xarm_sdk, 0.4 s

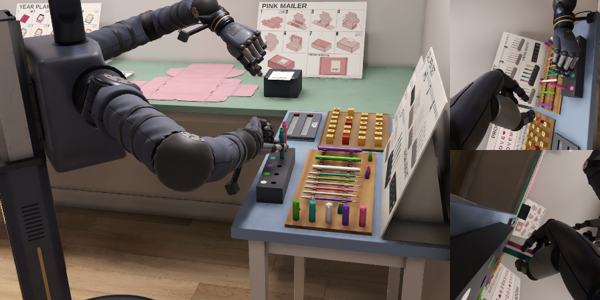R 467 -228 80, 94 7 -32, -6 100 3, 6, tips 15 32 124, 16 62 125, 6 44 74, -10 40 66, -22 39 59. L 491 -79 227, 43 -22 -87, 3 97 -23, 9, tips 15 -30 124, 15 -63 125, 6 -44 74, -10 -40 66, -21 -39 60. Base. Camera -205 -1308 615, 40 83 -39, 89 -45 -5
right.set_servo_cartesian([467.4, -228.5, 80.0, 174.7, 70.9, 178.3])
right.set_gripper_position(57)
right.move_thumb(15.0, 31.6, 124.3)
right.move_index(15.5, 62.4, 125.1)
right.move_middle(6.4, 43.6, 74.0)
right.move_ring(-10.0, 40.2, 65.8)
right.move_little(-21.6, 38.8, 59.5)
left.set_servo_cartesian([490.8, -79.1, 226.7, -165.1, 25.1, -175.4])
left.set_gripper_position(80)
left.move_thumb(14.8, -29.7, 124.5)
left.move_index(15.4, -63.3, 125.1)
left.move_middle(6.3, -44.1, 74.4)
left.move_ring(-9.8, -40.0, 65.9)
left.move_little(-21.4, -39.0, 59.8)
base.move(0.0, 0.0, 0.0)

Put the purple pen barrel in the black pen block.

right.set_servo_cartesian([467.5, -238.4, 110.2, 173.9, 63.7, 169.6])
right.set_gripper_position(61)
right.move_thumb(15.1, 31.4, 124.3)
right.move_index(15.4, 62.3, 125.1)
right.move_middle(6.3, 43.7, 73.9)
right.move_ring(-10.1, 40.2, 65.9)
right.move_little(-21.3, 38.8, 59.5)
left.set_servo_cartesian([490.7, -78.9, 226.6, -165.0, 25.1, -175.4])
left.move_thumb(14.8, -29.5, 124.3)
left.move_index(15.3, -63.8, 125.2)
left.move_middle(6.2, -44.0, 74.3)
left.move_ring(-9.9, -40.1, 65.3)
left.move_little(-20.9, -39.0, 59.0)
